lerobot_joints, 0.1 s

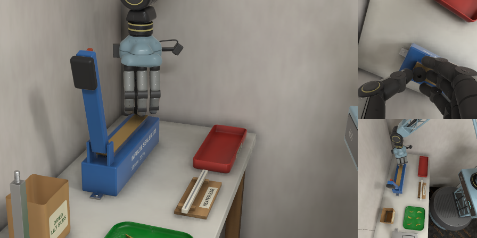R joints 42 34 21 105 -17 43 -117, 635 -291 933, -1 0 -100, -24 97 0, 24, tips 0 -20 175, 30 16 176, 0 27 179, -30 16 177. Torso joints 490. Base. Camera 430 1016 1428, 8 -92 -37, -99 -10 3
{"j1.pos": 42.5, "j2.pos": 34.5, "j3.pos": 20.5, "j4.pos": 105.5, "j5.pos": -17.1, "j6.pos": 43.4, "j7.pos": -116.6, "grip.pos": 16, "thumb_x.pos": 0.0, "thumb_y.pos": -20.4, "thumb_z.pos": 175.1, "index_x.pos": 30.3, "index_y.pos": 15.9, "index_z.pos": 176.3, "middle_x.pos": 0.0, "middle_y.pos": 26.6, "middle_z.pos": 179.0, "ring_x.pos": -30.3, "ring_y.pos": 15.7, "ring_z.pos": 176.7, "t1.pos": 490.3, "forward.pos": 0.0, "left.pos": 0.0, "turn_left.pos": 0.0}

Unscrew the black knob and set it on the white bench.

{"j1.pos": 47.8, "j2.pos": 35.8, "j3.pos": 27.4, "j4.pos": 105.2, "j5.pos": -22.0, "j6.pos": 44.6, "j7.pos": -138.2, "grip.pos": 6, "thumb_x.pos": 0.0, "thumb_y.pos": -11.7, "thumb_z.pos": 172.1, "index_x.pos": 30.3, "index_y.pos": 16.2, "index_z.pos": 176.8, "middle_x.pos": 0.0, "middle_y.pos": 13.8, "middle_z.pos": 175.4, "ring_x.pos": -30.3, "ring_y.pos": 16.3, "ring_z.pos": 176.7, "t1.pos": 490.3, "forward.pos": -0.2, "left.pos": 0.0, "turn_left.pos": 0.0}
